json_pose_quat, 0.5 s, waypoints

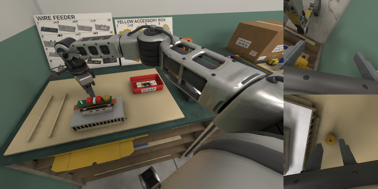R 546 -14 57, 0 0 -100, 98 22 0, 36. L 20 375 246, 0 0 -100, 0 100 0, 110. Base. Head -30 45. Camera 110 -41 408, 61 -36 -70, -51 -86 0
{"right": {"position": [0.546, -0.014, 0.057], "rotation": [0.001, 0.624, 0.781, -0.002], "gripper": 0.036}, "left": {"position": [0.020, 0.375, 0.246], "rotation": [0.000, 0.000, 1.000, 0.000], "gripper": 0.110}, "base": [0.000, 0.000, 0.000], "head": [-0.531, 0.781]}

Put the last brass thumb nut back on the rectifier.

{"right": {"position": [0.546, -0.014, 0.026], "rotation": [0.002, 0.625, 0.780, 0.000]}}
